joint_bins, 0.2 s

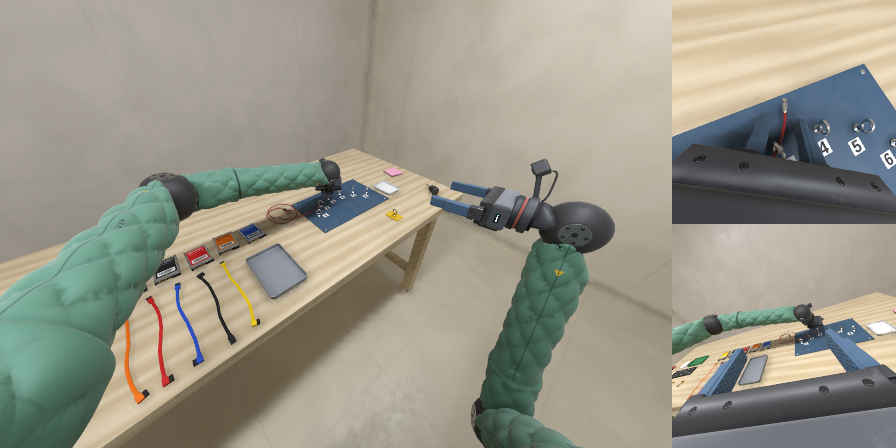R joints 17 14 19 144 -108 83 -5, 583 -242 309, 66 74 -8, 73 -67 -12, 110. L joints 84 21 -97 73 -132 62 71, 1057 52 31, 64 7 -77, 9 -100 -1, 34. Torso joints 600. Camera 149 0 571, 78 1 -63, 1 -100 0

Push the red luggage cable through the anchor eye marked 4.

128 128 128 128 128 128 128 255 128 128 128 128 128 128 128 78 128
